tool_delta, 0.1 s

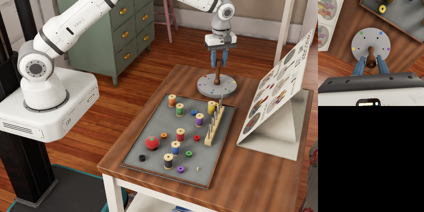R 216 700 1212, 0 100 0, -98 0 -20, 33. Base. Camera 1595, -2 60 80, 100 3 0

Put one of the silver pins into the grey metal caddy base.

R500500487 B500500500
